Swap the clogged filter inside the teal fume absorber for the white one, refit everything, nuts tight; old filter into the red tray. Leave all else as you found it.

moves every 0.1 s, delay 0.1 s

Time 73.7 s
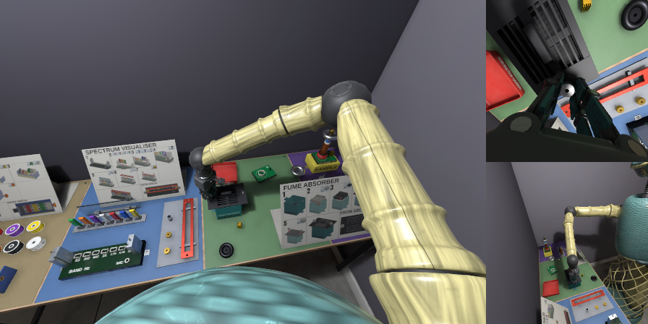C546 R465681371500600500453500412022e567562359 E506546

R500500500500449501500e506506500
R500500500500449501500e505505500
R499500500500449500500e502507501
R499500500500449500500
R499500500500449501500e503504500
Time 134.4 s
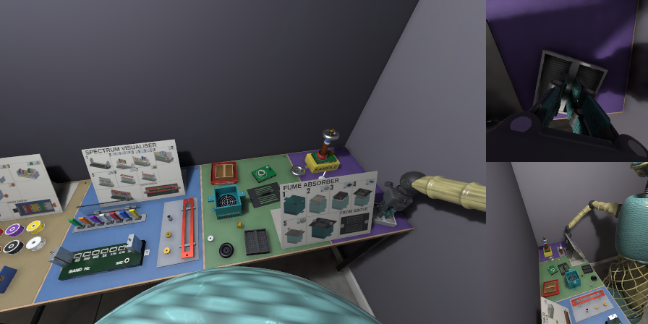C546 R672705368500600500597500477011e685577271 E506546

R500469500
R499455500
R499448499e506491476
R499444500
R499444500
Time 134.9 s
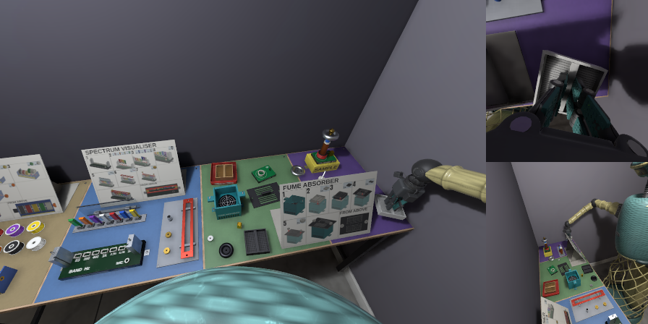C546 R672685367500600501597500477011e687573262 E506546

R499444501
R498445501499499500500
R496445502499498500500
R492445503499498500500e501495492
R486446505499497500500
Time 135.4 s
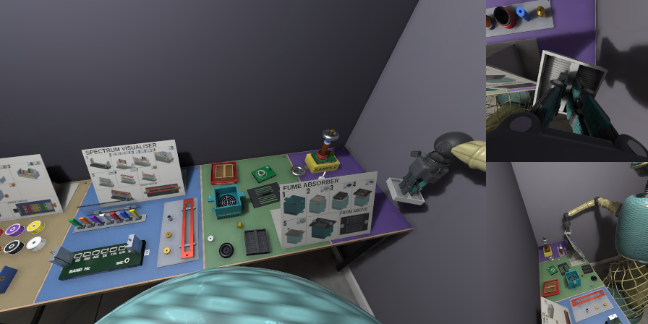C546 R671654368500600501598500479011e689568253 E506546

R478450507499497500500
R470454511499497500500
R463459512499497500500
R456466514500497500500
R452473515500497500500
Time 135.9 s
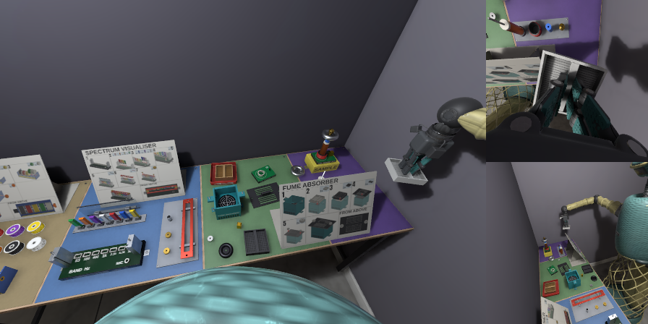C546 R656629372500600500599500484011e687562256 E506546

R448479515500497500500
R447485515500497500500e489484529
R447491513500497500500e488487530
R448496512500497501500e487487531
R447499512500497501500e485486533
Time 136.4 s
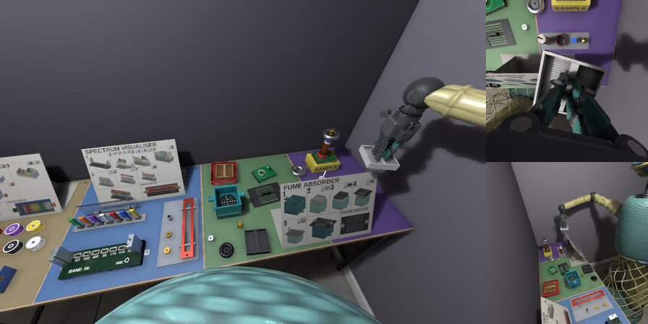C546 R628620380501600500599499490011e683551271 E506546

R446501511500497501500e484488533
R445503510500497500500e483489533
R444505508500497500500e481490534
R445508507501497501500e479491534
R446510506501497501500e479493533
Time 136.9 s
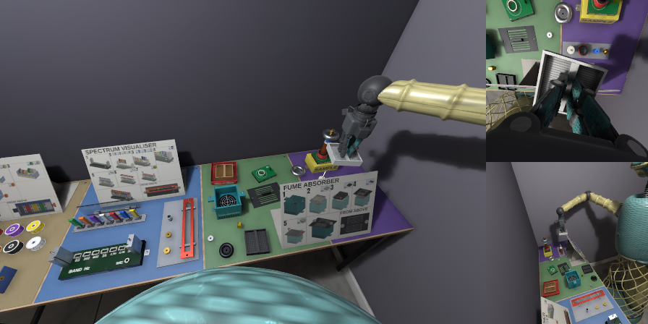C546 R598622385501600499600499496011e672544290 E506546

R446511505500497501500e477494534
R446512504500497501500e475496535
R446514502500497501500e474497534
R447515501501497501500e472498533
R447516500501497500500e471500533
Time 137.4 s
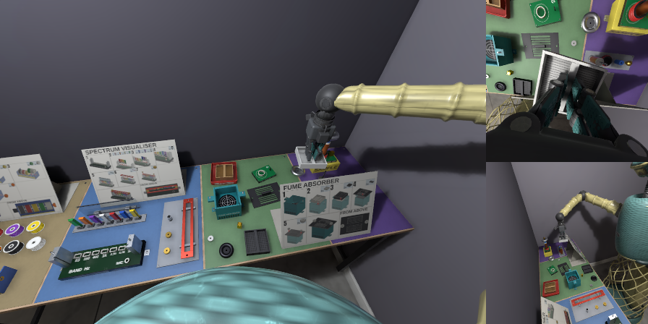C546 R568629386501600499600499502011e658541310 E506546

R447517499500497500500e469502534
R448518498500497501500e467503533
R449520497500497501500e469505530
R450520496501497501500e466506530
R450521495501497501500e465507529
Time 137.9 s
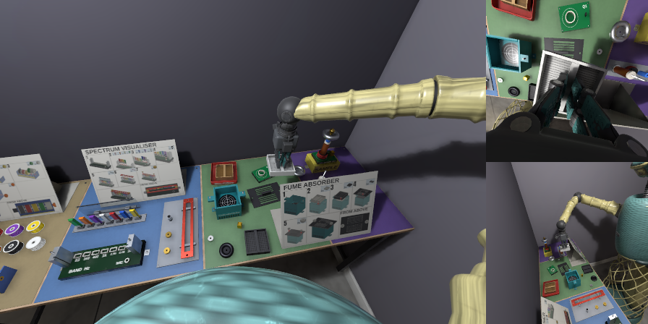C546 R539640385501600499600499508011e640541328 E506546

R450521495500497500500e464509528
R450523494500497500500e462511527
R451524493500497501500e462512525
R452525492501497501500e460513524
R453527491501497501500e459516523
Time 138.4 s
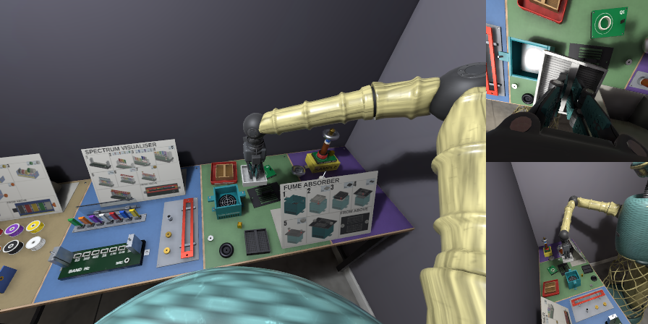C546 R512653381501600499599500513011e618547343 E506546

R455529491500497500500e460518521
R457531491500497500500e459520519
R460533492501497501500e462521516
R469531493501498501500e470521512
R480526496500498501500e479518508
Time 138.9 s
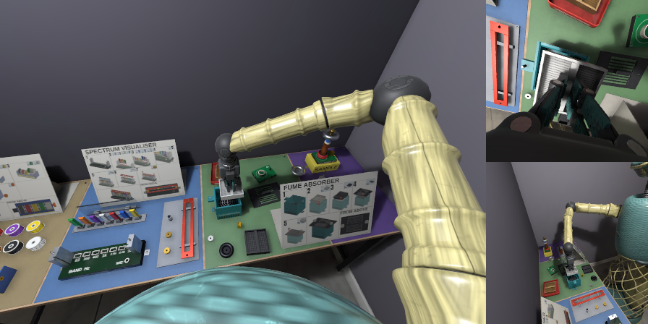C546 R488670376501600500598499519011e595557354 E506546

R491516498e490511504
R498506500e499505501
R500501500501500500500
hold
hold
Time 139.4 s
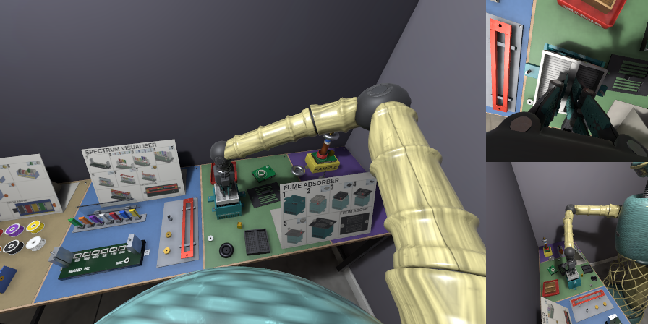C546 R484676375500600500598500520011e589562357 E506546

R500500500
hold
hold
hold
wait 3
R501501500
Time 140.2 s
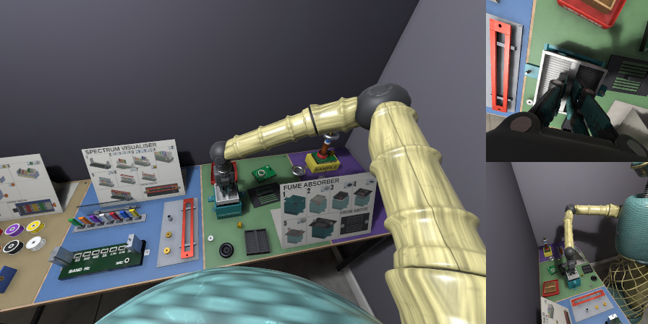C546 R484676375500600500598500520011e589562357 E506546

hold
hold
hold
R500504499
R500509499
R499511500
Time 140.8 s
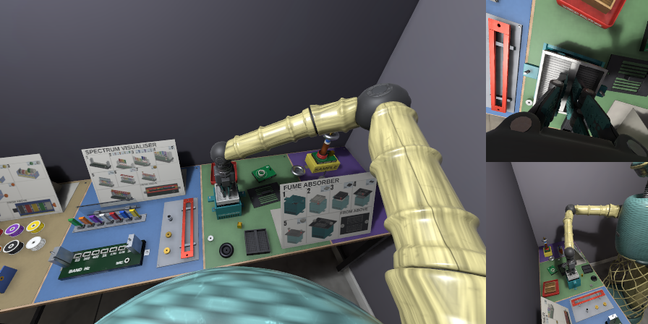C546 R485677375500600500598500520011e589562357 E506546

R499510500
R500510499e499508501
R500511499e500510501
R500507500
R500502500
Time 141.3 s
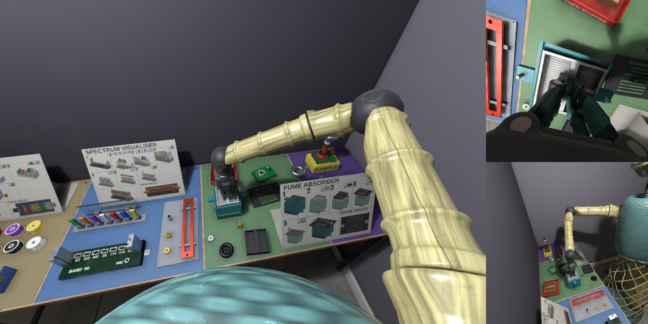C546 R485683375500600500598500520011e588567357 E506546

hold
hold
R500507500
R500514500
R500517500
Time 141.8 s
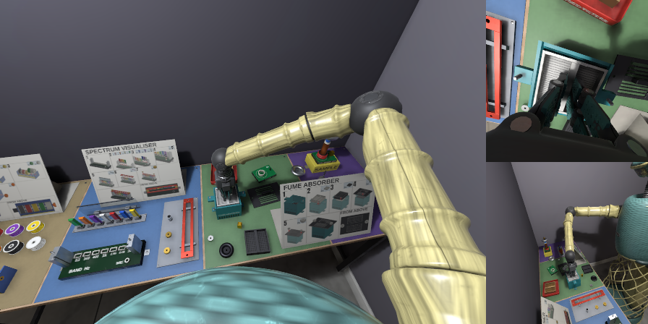C546 R485685375500600500598500520011e587568358 E506546

R500515500e498511501
R500512499e498512501
R500508499
R499504500
hold
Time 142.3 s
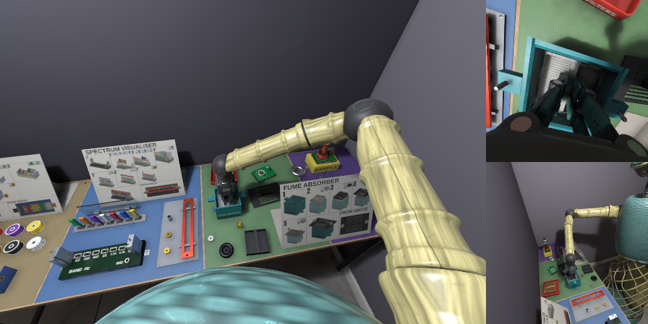C546 R485693375500600500598500520011e586573358 E506546

hold
R500502500
R500502500500500500531
hold
hold
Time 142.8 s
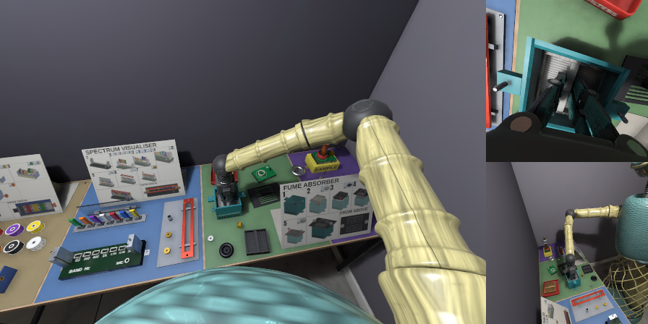C546 R485693375501600500598500520028e586573358 E506546

hold
hold
hold
R500487500
R500474499e505483498
R502463497e511477496
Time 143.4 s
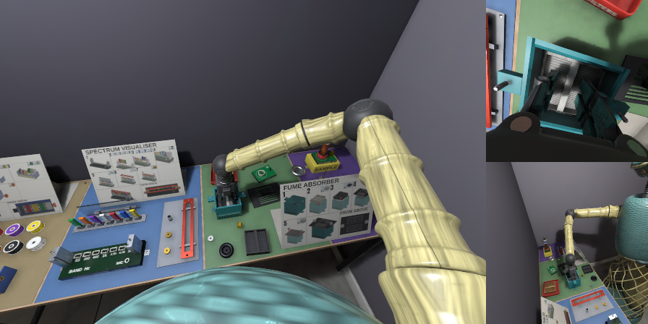C546 R485691375500600500598500520042e586571358 E506546

R507459491500501500500e515474494
R516469480e521476492
R525485468500502500500e528482490
R530497462499502500500e529490490
R530504460499502500500e528496490
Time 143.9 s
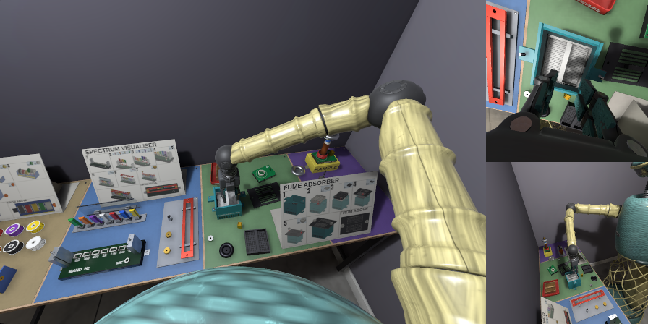C546 R492675367500600501598500518042e596559354 E506546

R529510461e525501491
R529514462499502499500e523504492
R528517463e522507493
R528521463499501500500e520510493
R526524466499502500500e517514494
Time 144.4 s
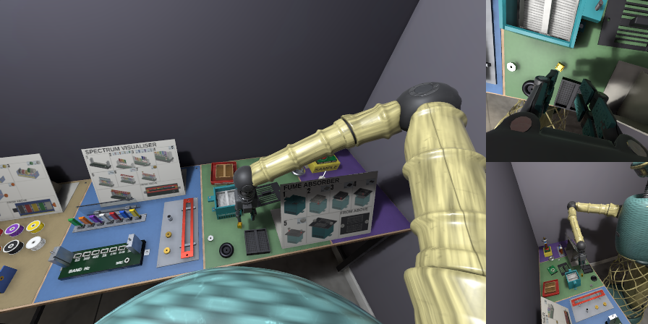C546 R508680346500600500599500515042e610559350 E506546

R523527470e516520495
R516527478500501500500e510522497
R509524487500501500500e503518500
R504515494e500514500
R501506499
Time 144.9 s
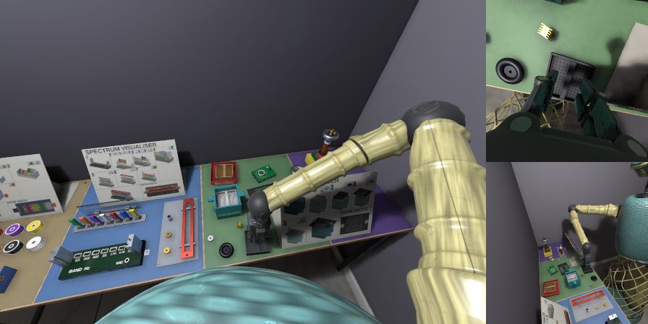C546 R519695332500600500599500513042e617570348 E506546

hold
hold
R499500500
hold
hold
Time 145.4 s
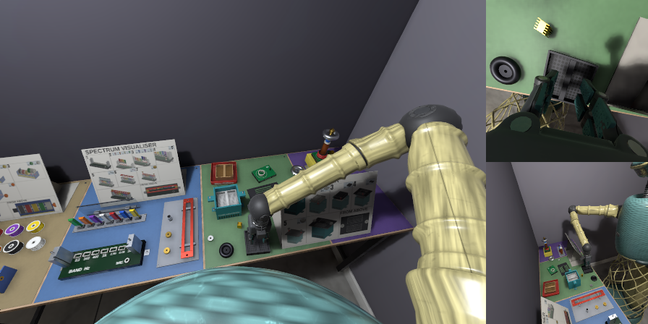C546 R519696332500600500599500513042e618571348 E506546

hold
R500511499500501500500
R499522499
R499523500e494518503
R500517501e498513502
R500509499e499509500
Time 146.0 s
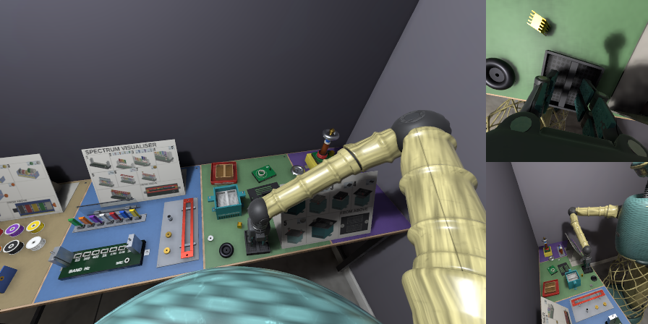C546 R519704332500600500599500512042e616576349 E506546

hold
hold
R500500500500500500460
R500500500500500500460
R500500500500500500461
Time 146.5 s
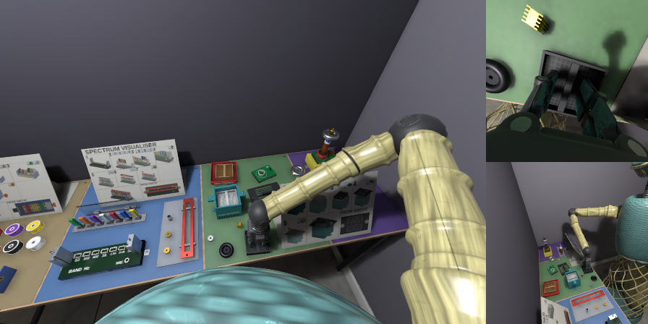C546 R519706332500600500599500512039e616578349 E506546

hold
hold
hold
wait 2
R500487500
R499472500e503478498
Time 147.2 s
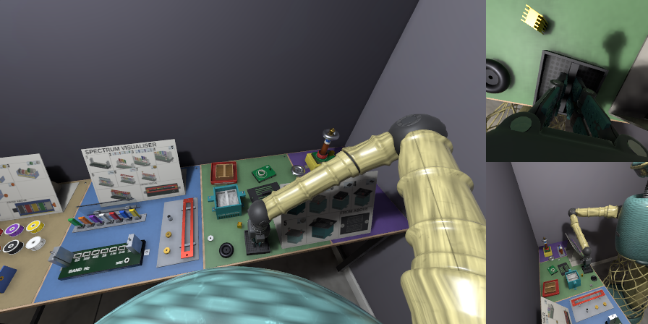C546 R519706332500600500599500512011e616578349 E506546

R497460502e506471496
R495454506500499499500e503466496
R489455514500498499500e498466498
R482459524e489467501
R477466530499498500500e485475503
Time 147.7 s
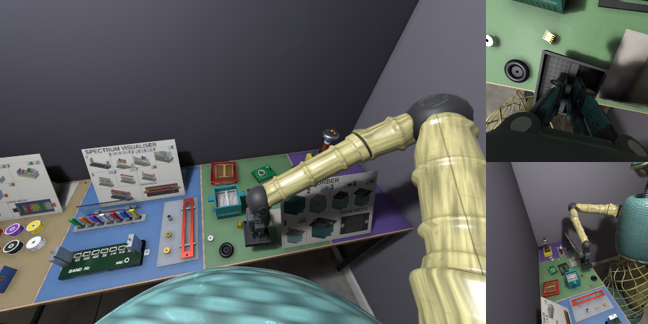C546 R517685335500600501599500513011e617562347 E506546

R473472534e482483505
R472478537500498500500e479489507
R471484538e475495509
R470489539501499500500e474500510
R469493540501498500500e474502510
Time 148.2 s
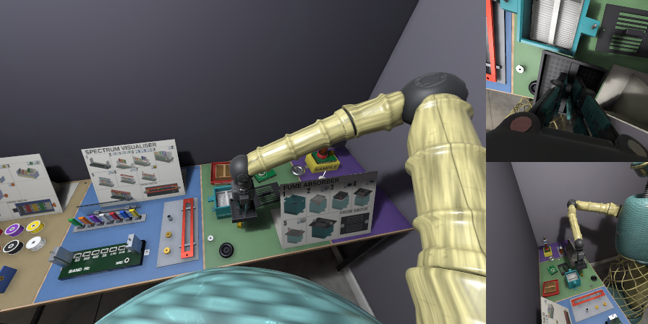C546 R502670353501600499599499516011e606553350 E506546

R469501540501498501500e470509511
R470508538501498501500e471513511
R479515528e477516509
R487519517501499500500e486516506
R495514507e493510503
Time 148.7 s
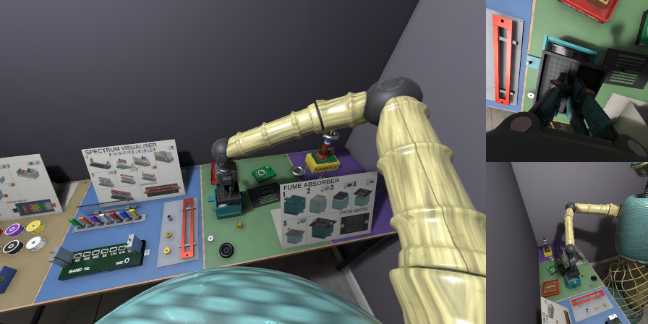C546 R486672373501600499598500519011e591559356 E506546

R499506501
hold
hold
R500500500
hold
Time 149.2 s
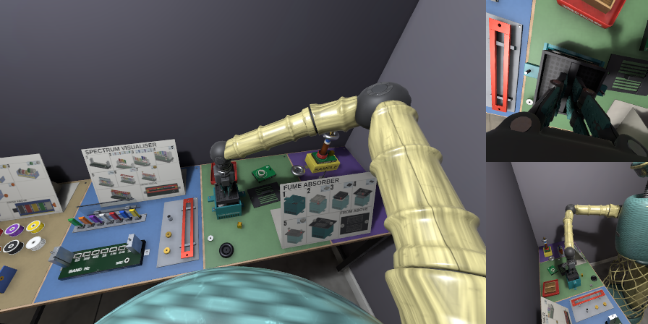C546 R485676375501600500598499520011e589561357 E506546

hold
hold
R500505500
R499510500
R499512500
R500511500
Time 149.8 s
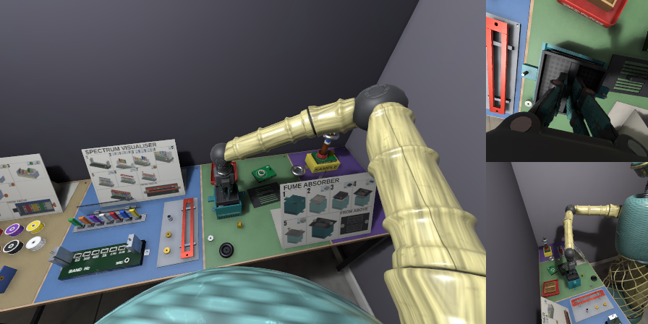C546 R484679375501600500598500520011e588563357 E506546

R500512499
R500513499e501512501
R500512500e500511501
R500510500
R500505500
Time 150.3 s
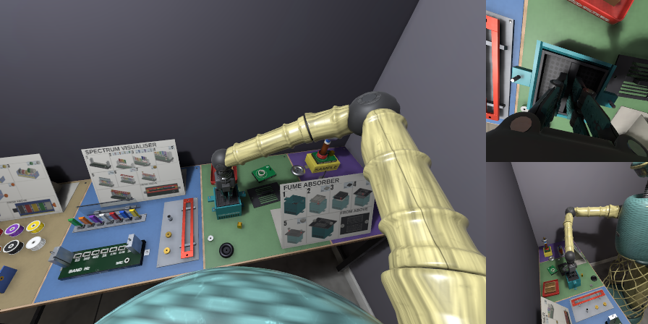C546 R484686375501600500598500520011e587568357 E506546

hold
hold
R500502500500500500530
hold
hold
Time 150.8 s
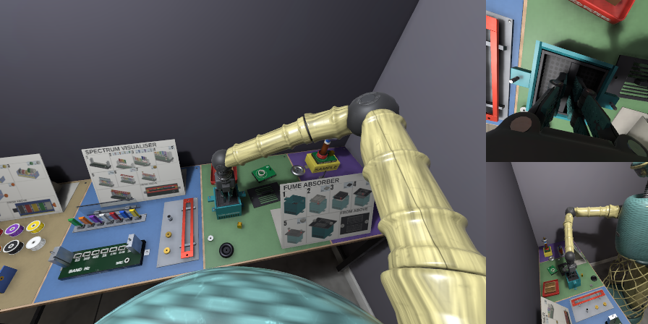C546 R485687375500600500598500520020e586568358 E506546

hold
hold
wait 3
R500487499
R501474500e508484497
R508465504502499501500e515477494
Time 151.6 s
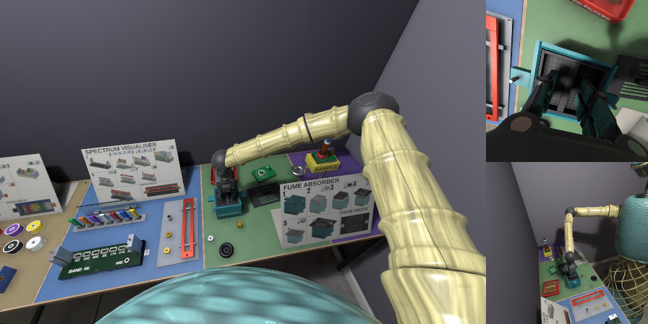C546 R485685375500600500598500520042e587567357 E506546

R517464507504498501526e523474491
R529472513505498501500e532478488
R538486517504498501500e536488487
R543499520504497501500e536497487
R543507520505497501500e535502487
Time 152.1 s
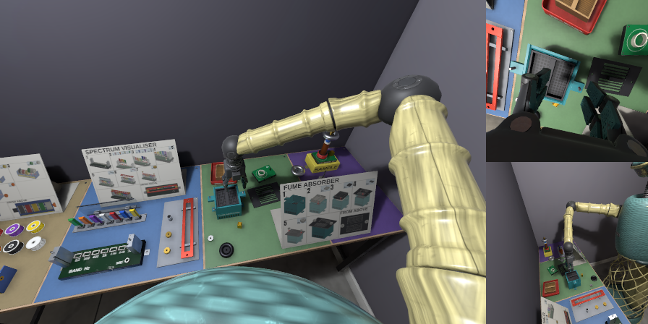C546 R497670381498600507597500523068e601556353 E506546

R542514519505498501500e534507487
R541518518505498501500e529508488
R540521518505498501500e528510488
R538524517505498501500e525513489
R535529515505498501500e520515491
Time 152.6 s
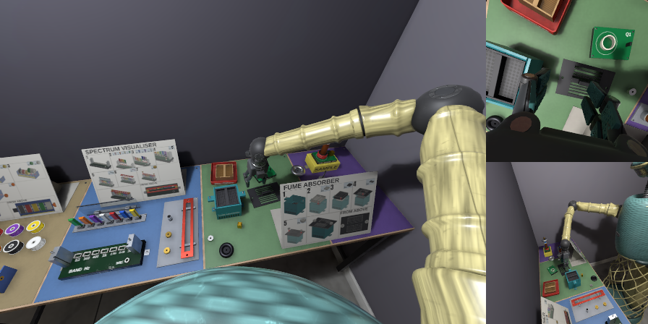C546 R520678392495599516596501528068e619559346 E506546

R530531513505498501500e516518493
R521529510504498500500e512517495
R513524506503499500500e506516498
R505514502502499500500
R501506500
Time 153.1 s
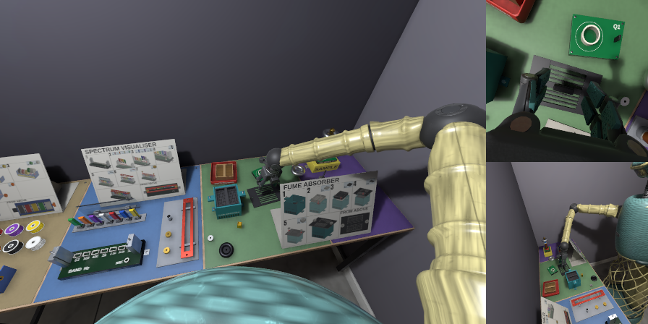C546 R534693399493597522595500531068e627568342 E506546

hold
hold
hold
R497513500
R495526499e493518505
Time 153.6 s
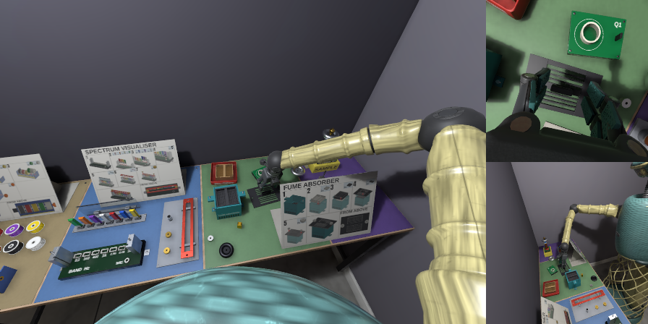C546 R534695399493597523595500532068e627569343 E506546

R497527500
R499520500
R499510500
hold
hold
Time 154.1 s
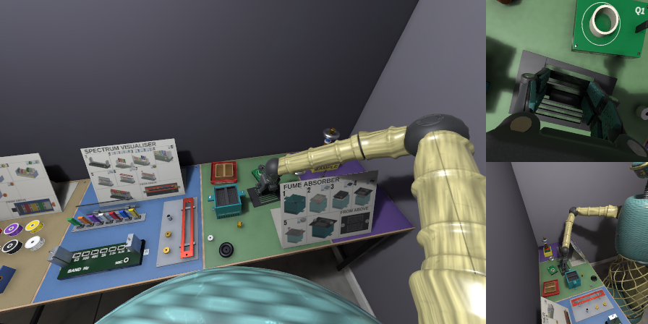C546 R533705399493597523595500532068e623575345 E506546

R500500500500500500460
R501500500500500500460
R500499500500500500460
R500499499500500500460
R499501500500500500490
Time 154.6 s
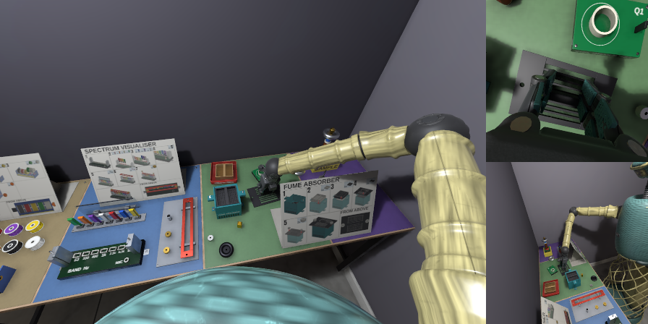C546 R533705399493597523595500532049e623575345 E506546

R500500500500501500490
R500500500500500500490
hold
R500500500500500500500
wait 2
R499487500
